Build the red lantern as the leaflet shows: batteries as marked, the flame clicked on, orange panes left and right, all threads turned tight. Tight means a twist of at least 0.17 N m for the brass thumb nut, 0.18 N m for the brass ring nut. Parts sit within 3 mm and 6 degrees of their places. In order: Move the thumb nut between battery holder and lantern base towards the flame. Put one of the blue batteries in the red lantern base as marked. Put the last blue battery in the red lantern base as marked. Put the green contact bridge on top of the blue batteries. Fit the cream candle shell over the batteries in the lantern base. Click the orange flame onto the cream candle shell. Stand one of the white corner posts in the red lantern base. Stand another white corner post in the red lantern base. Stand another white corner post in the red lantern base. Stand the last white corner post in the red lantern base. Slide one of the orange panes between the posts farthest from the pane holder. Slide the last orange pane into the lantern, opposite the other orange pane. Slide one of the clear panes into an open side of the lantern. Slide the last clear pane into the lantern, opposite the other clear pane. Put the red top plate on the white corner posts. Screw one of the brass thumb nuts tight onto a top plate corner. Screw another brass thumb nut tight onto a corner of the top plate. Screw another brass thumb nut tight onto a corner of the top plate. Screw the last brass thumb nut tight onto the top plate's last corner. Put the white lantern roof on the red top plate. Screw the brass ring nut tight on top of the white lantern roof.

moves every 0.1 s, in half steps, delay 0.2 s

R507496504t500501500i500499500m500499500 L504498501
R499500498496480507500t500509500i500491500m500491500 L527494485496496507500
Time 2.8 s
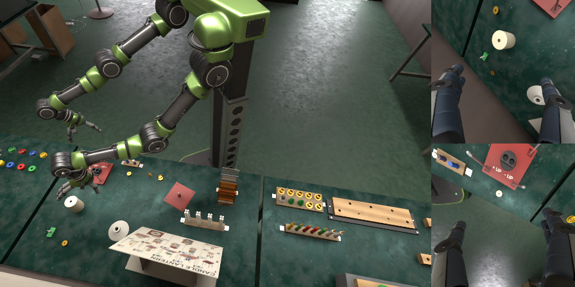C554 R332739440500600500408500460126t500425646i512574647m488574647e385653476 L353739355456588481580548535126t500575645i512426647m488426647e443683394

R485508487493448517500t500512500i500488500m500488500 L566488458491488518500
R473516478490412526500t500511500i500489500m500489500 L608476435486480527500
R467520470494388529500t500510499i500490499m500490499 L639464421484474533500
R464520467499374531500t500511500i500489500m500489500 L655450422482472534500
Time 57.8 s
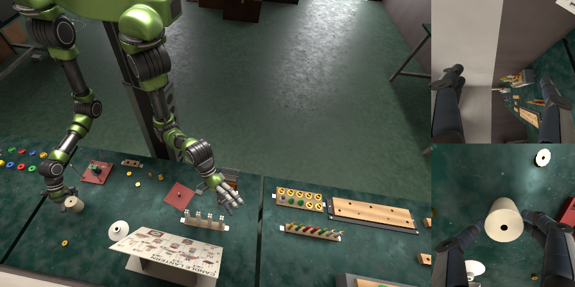C554 R326775358500600500491500600059t500462646i512538647m488537646e343707459 L522689322559514420492599512126t500575645i512426647m488426647e448708425

Rt500501500i500499500m500499500
Rt500505499i500497500m500497500
Rt500509498i500493499m500494499
R499496502t500512498i500491499m500492499
R501482502m500491499
R501460504t500511498i500490498m500490499
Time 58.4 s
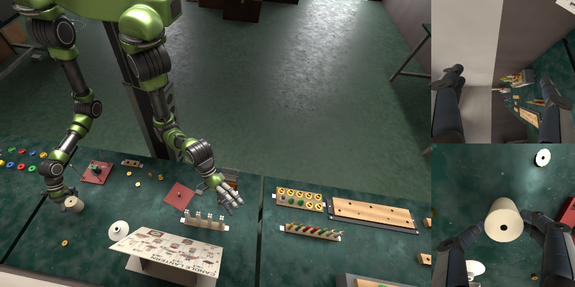C554 R326775358500600500491500600055t500464645i512536647m488536646e343707459 L522689322559514420492599512126t500575645i512426647m488426647e448708425

R502426513
R505396526
R511376555
R518370584
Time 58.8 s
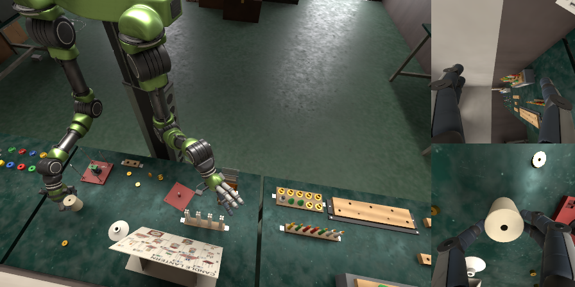C554 R326770359500600500491500600054t500465645i512536647m488535647e343707460 L522689322559514420492599512126t500575645i512426647m488426647e448708425

R525384617
R532404642
R535432662502502499500
R537458671
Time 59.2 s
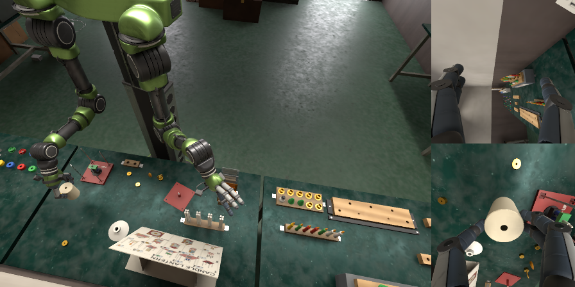C554 R329751369500600499491501600054t500465645i512536646m488535647e346708471 L522689322559514420492599512126t500575645i512426647m488426647e448708425

R536494664
R533526649
R525550609
R516558569
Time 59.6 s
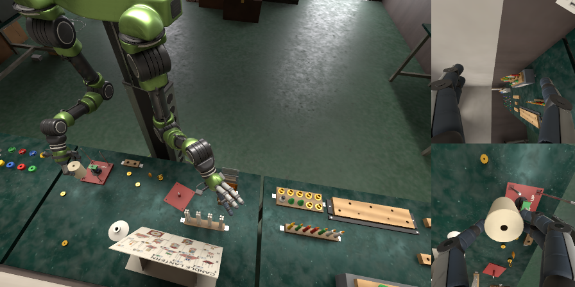C554 R334742394500600499492501600054t500465645i512536646m488535647e351704494 L522689322559514420492599512126t500575645i512426647m488426647e448708425

R507546533
hold
hold
hold
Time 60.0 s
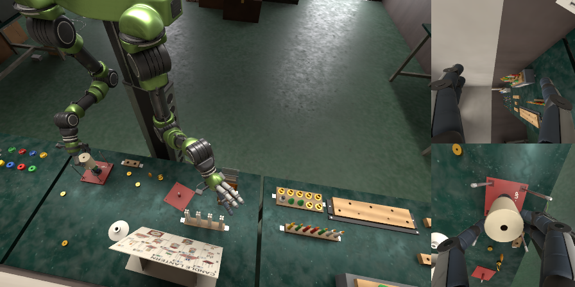C554 R337750408500600500492500600054t500465645i512536646m488535647e355699509 L522689322559514420492599512126t500575645i512426647m488426647e448708425

hold
hold
hold
hold
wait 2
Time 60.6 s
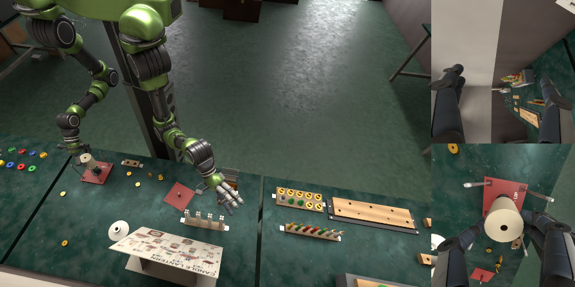C554 R337752409500600500492500600054t500465645i512536646m488535647e355698510 L522689322559514420492599512126t500575645i512426647m488426647e448708425

hold
R499502502
R500506500501498498500
R500510500
R500512500
R500514500501500498500
R500514500
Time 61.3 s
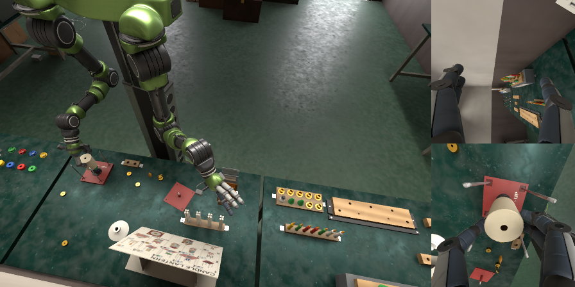C554 R337753408501600501491500600054t500465645i512536646m488535647e355698510 L522689322559514420492599512126t500575645i512426647m488426647e448708425

R499514502
R499514502
R499512502
hold
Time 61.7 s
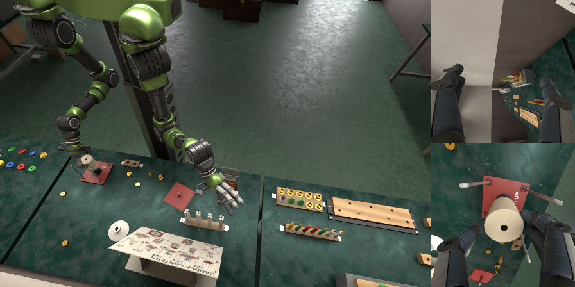C554 R337755408502600501491499600054t500465645i512536646m488535647e355699509 L522689322559514420492599512126t500575645i512426647m488426647e448708425

hold
hold
hold
R499520502
R499540502
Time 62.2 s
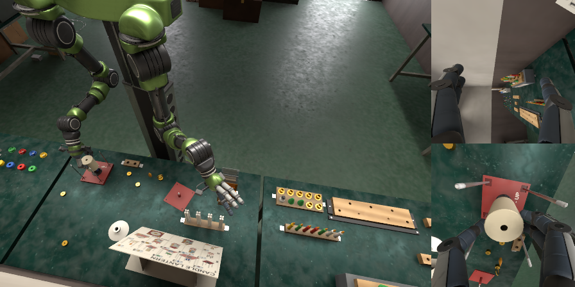C554 R337756408502600501491499600054t500465645i512536646m488535647e355699509 L522689322559514420492599512126t500575645i512426647m488426647e448708425

R499558502
R499564502
R499560502
R499550502
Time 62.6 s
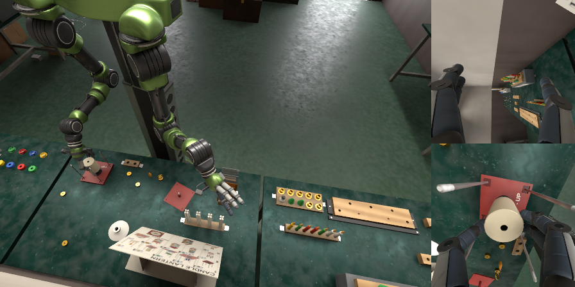C554 R337762408502600501491499600054t500465645i512536646m488535647e355699509 L522689322559514420492599512126t500575645i512426647m488426647e448708425

R499532502
hold
hold
hold
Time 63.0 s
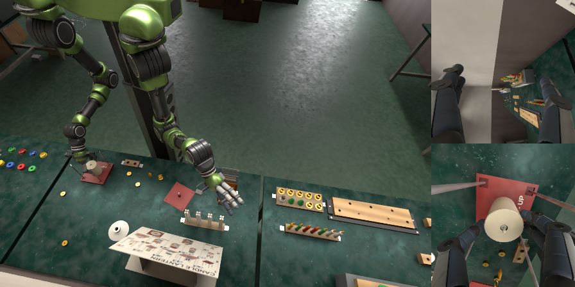C554 R337770408502600501491499600054t500465645i512536646m488535647e355699508 L522689322559514420492599512126t500575645i512426647m488426647e448708425

hold
Rt500508499i500493499m500493499
Rt500503500i500498500m500497500
Rt500499500i500501500m500501500
Rt500498500i500502500m500502500
Rt500497500i500503500m500504500
Rt500496500i500504500m500504500
Rt500495500i500504500m500504500
Rt500497500i500502500
